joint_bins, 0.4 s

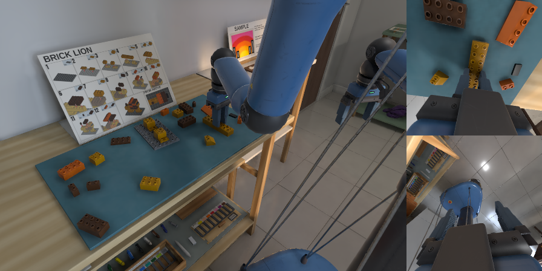R joints 12 -30 132 0 -102 0, 246 -252 92, 0 0 -100, -21 -98 0, 94. L joints -12 7 89 0 -96 31, 474 131 40, 0 0 -100, 33 -94 0, 24. Torso joints 806. Camera -216 516 539, 74 -34 -58, -41 -91 2

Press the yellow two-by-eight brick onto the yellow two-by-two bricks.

128 128 128 128 128 128 255 134 129 147 128 108 120 1 128
